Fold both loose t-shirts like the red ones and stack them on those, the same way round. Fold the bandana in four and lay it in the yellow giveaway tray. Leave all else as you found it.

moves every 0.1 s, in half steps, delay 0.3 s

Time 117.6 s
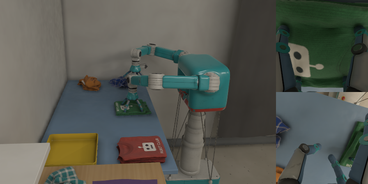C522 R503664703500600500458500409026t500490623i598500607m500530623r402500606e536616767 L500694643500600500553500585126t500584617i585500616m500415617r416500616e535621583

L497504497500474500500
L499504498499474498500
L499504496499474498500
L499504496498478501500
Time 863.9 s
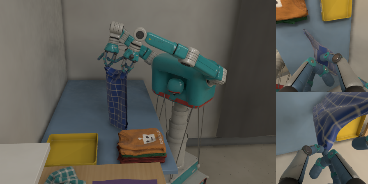C522 R464603594480596481431472434000t500496621i483500579m500509623r402500606e477573674 L490602566466594496432473432000t500503620i483500579m500490624r402500606e575580574

hold
hold
hold
hold
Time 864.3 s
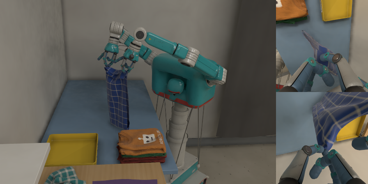C522 R464603594480596481431472434000t500496621i483500579m500509623r402500606e477573674 L490602566466594496432473432000t500503620i483500579m500490624r402500606e575580574

hold
hold
hold
hold
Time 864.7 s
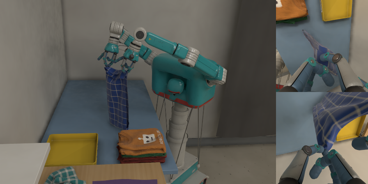C522 R464603594480596481431472434000t500496621i483500579m500509623r402500606e477573674 L490602566466594496432473432000t500503620i483500579m500490624r402500606e575580574

R507506506501502497500 L505508507502500499500
R511518513 L510520509
R515524518501500497500 L513528512502502499500e521502470
R519526521502500495500 L517530515504502499500
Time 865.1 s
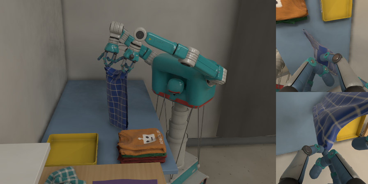C522 R464604595480596481430473434000t500496621i483500579m500509623r402500606e477573674 L491603566466594496432473432000t500503620i483500579m500490624r402500606e575581573

R524526523504500494500 L521530520505502496500
R527528524506500493500 L524530523506500493500
R530532527508500493500 L530532527506500493500
R531534531508500493500 L532534533508502493500
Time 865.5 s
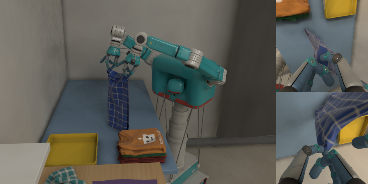C522 R468610599483597483429476434000t500496621i483500579m500509623r402500606e474574678 L494610569468595499431476432000t500503620i483500579m500490624r402500606e580582566

R534536532506500493500e488502520 L535536534507502491500
R536538533506500493500e489502521 L535538534505500490500
R537540535508500493500e488506520 L537540535503500490500
R538542537508500493500 L538544537503502490500
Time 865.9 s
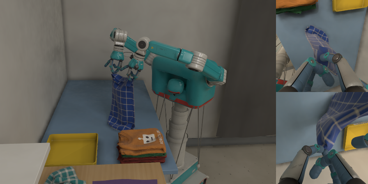C522 R475618605488599489428483433000t500496621i483500579m500509623r402500606e471576682 L501618575474596504429483431000t500503620i483500579m500490624r402500606e584584561

R538542537506500493500 L538544537503502490500
R538544537506500493500 L538544537502500489500e509506490
R538544537506500493500 L540542538502500489500e508502493
R540542538504500494500 L541542540503500490500
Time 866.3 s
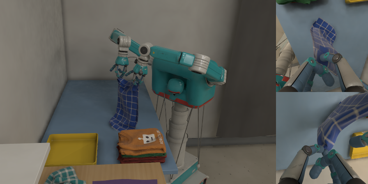C522 R483628612493600493427490432000t500496621i483500579m500509623r402500606e469577686 L509628583481598506428490432000t500503620i483500579m500490624r402500606e586586557

R540542538502500495500 L539544539502500493500
R538542537503500497500 L538544537502500493500
R537540535503500497500 L537542535502500493500
R536538533503500497500 L537540535500500494500
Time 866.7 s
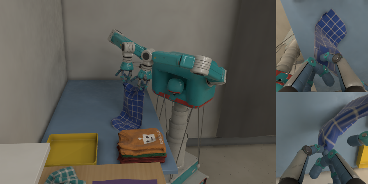C522 R491638620497600497427496432000t500496621i483500579m500509623r402500606e466580689 L517638591488599507427496431000t500503620i483500579m500490624r402500606e588587555

R535538534e498502505 L535536534
R532534533501500497500 L532534533500502496500e498502501
R531530529 L531532529
R530530527502500499500 L529530530499500496500
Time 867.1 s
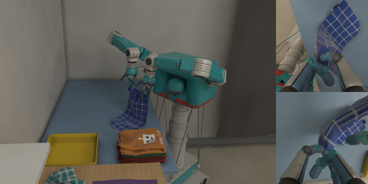C522 R499647627499600499427498432000t500496621i483500579m500509623r402500606e465581691 L525648598492599507427499431000t500503620i483500579m500490624r402500606e588590553

R527526524502500499500 L527526526499500496500
R523524521 L524524523
R521520520 L521520520499500498500
R517516517 L517516517
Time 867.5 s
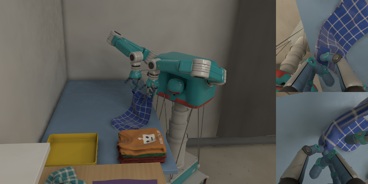C522 R505654633500600500427500432000t500496621i483500579m500509623r402500606e465582690 L531655604495600506427500432000t500503620i483500579m500490624r402500606e587591554

R511508511 L511508511
hold
hold
hold
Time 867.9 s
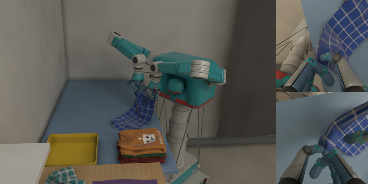C522 R509658636500600500427500432000t500496621i483500579m500509623r402500606e464583690 L535659607495600506427501432000t500503620i483500579m500490624r402500606e587592554

hold
hold
L501498502498500501500
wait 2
L502496499
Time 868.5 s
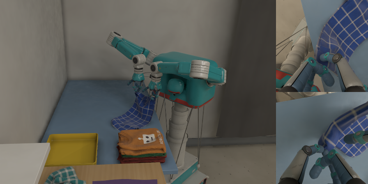C522 R509658636500600500427500432000t500496621i483500579m500509623r402500606e464583690 L535659607496600506427501432000t500503620i483500579m500490624r402500606e586592554

hold
hold
hold
L501498502
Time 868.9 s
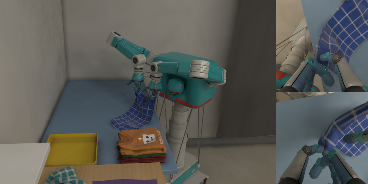C522 R509658636500600500427500432000t500496621i483500579m500509623r402500606e464583690 L535659607495600505427500432000t500503620i483500579m500490624r402500606e586591554

R496492495 L497492497
R486480486 L487480488
R477468479 L477468479501500502500
R470460473 L470460473501500504500
R466456468499500503500 L468454467500500504500e507486502
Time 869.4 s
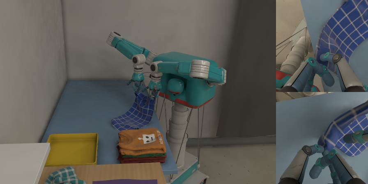C522 R507656635500600500427500432000t500496621i483500579m500509623r402500606e464583690 L533657606495600505427500432000t500503620i483500579m500490624r402500606e587591554

R463450465497500503500 L465450464500500504500e506482504
R460444462497500503500 L460446462498498507500
R454440460497500503500 L455440457498498507500
R453438456498500505500 L454438454498500507500
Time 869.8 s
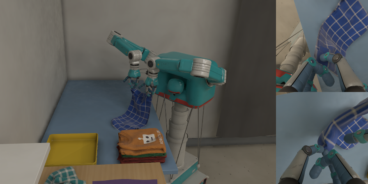C522 R501649629499600499427499432000t500496621i483500579m500509623r402500606e465582691 L527649600493600506427499432000t500503620i483500579m500490624r402500606e588590554

R451434452496500506500e515482483 L452436454498500507500
R451430452494500507500e517480483 L452430454499500509500
R450426455494498507500e517484478 L453426456497502510500
R450424455494496507500e520486473 L453424456495504510500
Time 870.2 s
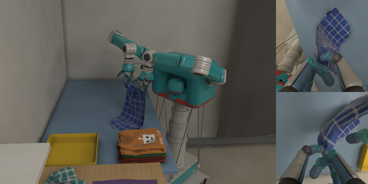C522 R489634618496600497427495432000t500496621i483500579m500509623r402500606e467579688 L516635589487599505428494431000t500503620i483500579m500490624r402500606e587586556

R452422454494492507500e522486468 L453422456495506510500
R455426455495492508500e523486465 L454426458494508513500
R455432457494492511500 L456432459492508514500
R455444457492490512500 L456442459492508514500
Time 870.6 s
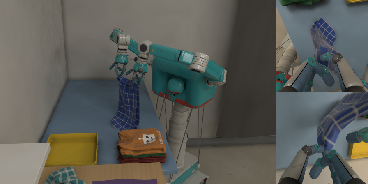C522 R479621609493599493429490430000t500496621i483500579m500509623r402500606e470576685 L506621580481598504427489433000t500503620i483500579m500490624r402500606e585584559

R455456457492490512500 L456456459492508512500
R455468457490492513500 L456468459490508513500
R458476458490492513500 L459474460489506515500
R462482463491492514500 L462478463486506514500
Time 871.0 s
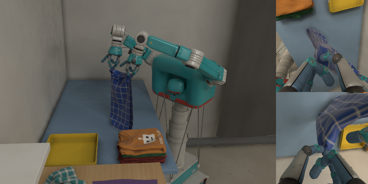C522 R467606598485598487436480426000t500496621i483500579m500509623r402500606e476574675 L495607570472596501424478439000t500503620i483500579m500490624r402500606e577581569

R468486467491494514500 L466484468485506512500
R477490479491496510500 L474490478489504511500
R490494491
R499496498499498503500
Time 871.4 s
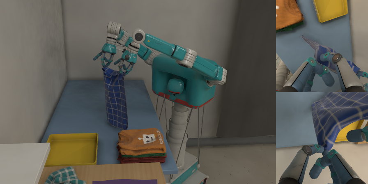C522 R460603590478595480442471424000t500496621i483500579m500509623r402500606e478575670 L487604563463593495423467445000t500503620i483500579m500490624r402500606e572582576

R503496501
hold
hold
hold
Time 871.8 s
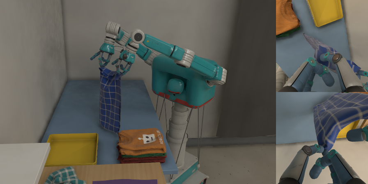C522 R457602588475594477445467424000t500496621i483500579m500509623r402500606e479575668 L484603560460591492424462447000t500503620i483500579m500490623r402500606e570583579

hold
hold
hold
hold
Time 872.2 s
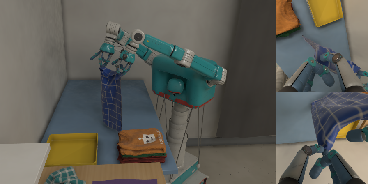C522 R457602588475594477445467424000t500496621i483500579m500509623r402500606e479575668 L484603560460591492424462447000t500503620i483500579m500490623r402500606e570583579

hold
hold
hold
hold
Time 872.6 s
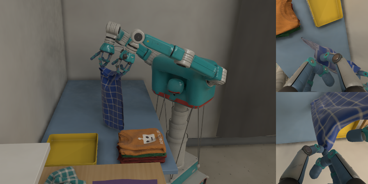C522 R457602588475594477445467424000t500496621i483500579m500509623r402500606e479575668 L484603560460591492424462447000t500503620i483500579m500490623r402500606e570583579

hold
hold
hold
hold
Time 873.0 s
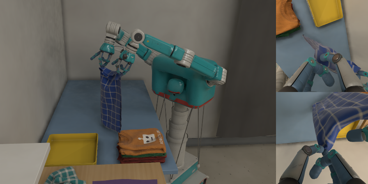C522 R457602588475594477445467424000t500496621i483500579m500509623r402500606e479575668 L484603560460591492424462447000t500503620i483500579m500490624r402500606e570583579

hold
hold
hold
hold
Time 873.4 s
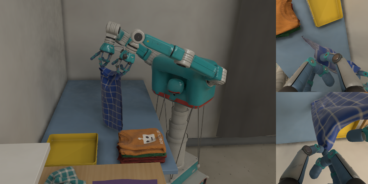C522 R457602588475594477445467424000t500496621i483500579m500509623r402500606e479575668 L484603560460591492424462447000t500503620i483500579m500490623r402500606e570583579

hold
hold
hold
hold
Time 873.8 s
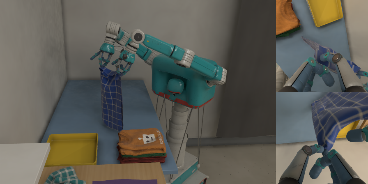C522 R457602588475594477445467424000t500496621i483500579m500509623r402500606e479575668 L484603560460591492424462447000t500503620i483500579m500490623r402500606e570583579

hold
hold
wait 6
R507498506 L504498505501500497500
R527500524504500494500e495488521 L523500521504500494500
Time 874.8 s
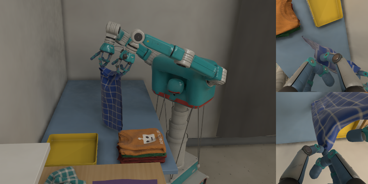C522 R457602588475594477445467424000t500496621i483500579m500509623r402500606e479575668 L484603560460591492424462447000t500503620i483500579m500490624r402500606e570583579

R548500546509500490500 L544504541507502491500e547478443
R561502558511500489500 L559506548510502487500
R565514563510502487500 L563518557511500485500
R572538571511502485500 L571540571511500485500
R582556578513502484500e474504555 L580556578511500485500e552502446
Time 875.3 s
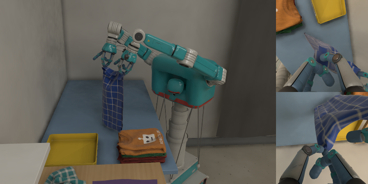C522 R464603594479596481443472422000t500496621i483500579m500509623r402500606e477573675 L490604566465594496422468446000t500503620i483500579m500490624r402500606e577580571

R590580583513506484500e474508555 L591580585512496480500e544508453
R598614593515510483500e471520548 L598614597512492476500e532522460
R596640593513512484500e471530535 L597636595508488476500e517532466
R586640583510514487500e476532520 L586636583505488479500e502534478
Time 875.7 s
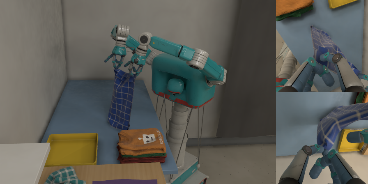C522 R481613610489599489440485422000t500496621i483500579m500509623r402500606e471573687 L506614581475597503420481443000t500503620i483500579m500490624r402500606e588580559

R572624569507512491500e480528504 L572624571502488484500e494530490
R555600554506510493500 L558600555502490489500
R540570536503508497500 L538570537500492494500
R526546522501506497500 L524548523499494496500
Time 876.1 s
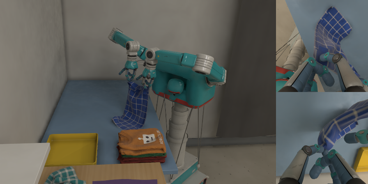C522 R498638626497600497432496427000t500496621i483500579m500509623r402500606e467578692 L524639598489599506423496437000t500503620i483500579m500490624r402500606e590585554

R513524512500504500500 L511524513499496496500
R505508507500502500500 L505506507
hold
hold
